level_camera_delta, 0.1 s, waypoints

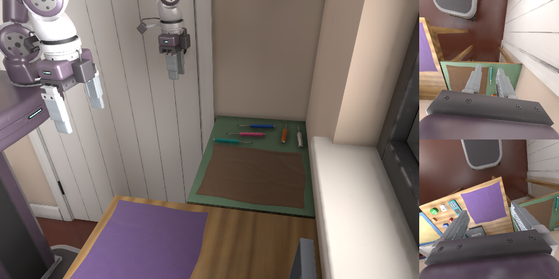R -272 305 565, 0 100 0, 33 0 94, 94. L -111 356 906, 0 100 0, 33 -1 94, 34. Base. Camera 1371, -2 55 83, 100 3 0

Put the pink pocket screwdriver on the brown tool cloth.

R503501503500500500500 L503502503499500500500 B554625433
